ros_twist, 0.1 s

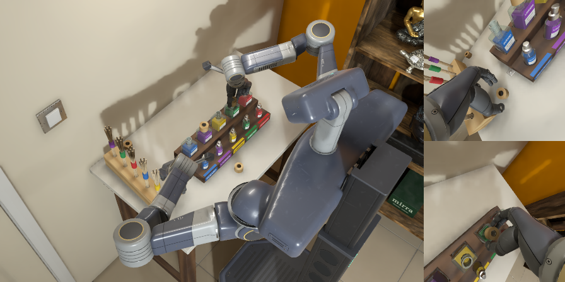R 479 -228 136, -7 21 -97, 28 -93 -22, 38, tips 16 20 124, 24 73 125, 6 72 125, -10 41 56, -22 41 52. L 425 133 50, -13 5 -99, -93 35 14, 55, tips 15 -12 125, 24 -82 126, 6 -82 125, -10 -40 66, -21 -39 59. Base. Camera -169 692 1382, 38 -47 -80, -77 -64 1

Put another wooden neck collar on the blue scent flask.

right_twist: {linear: {x: 0.000, y: -0.004, z: 0.001}, angular: {x: 0.00, y: 0.00, z: 1.96}}
right_gripper: {position: 0.043}
right_thumb: {thumb_x: -0.011, thumb_y: 0.002, thumb_z: 0.000}
right_index: {index_x: 0.000, index_y: 0.000, index_z: 0.000}
right_middle: {middle_x: 0.000, middle_y: 0.000, middle_z: 0.000}
right_ring: {ring_x: 0.000, ring_y: 0.000, ring_z: 0.000}
right_little: {little_x: 0.010, little_y: -0.016, little_z: 0.037}
left_twist: {linear: {x: 0.000, y: 0.000, z: 0.000}, angular: {x: 0.00, y: 0.00, z: 0.00}}
left_gripper: {position: 0.056}
left_thumb: {thumb_x: 0.000, thumb_y: 0.000, thumb_z: 0.000}
left_index: {index_x: 0.000, index_y: 0.000, index_z: 0.000}
left_middle: {middle_x: 0.000, middle_y: 0.000, middle_z: 0.000}
left_ring: {ring_x: 0.000, ring_y: 0.000, ring_z: 0.000}
left_little: {little_x: 0.000, little_y: 0.000, little_z: 0.000}
cmd_vel: {linear: {x: 0.000, y: 0.000}, angular: {z: 0.00}}
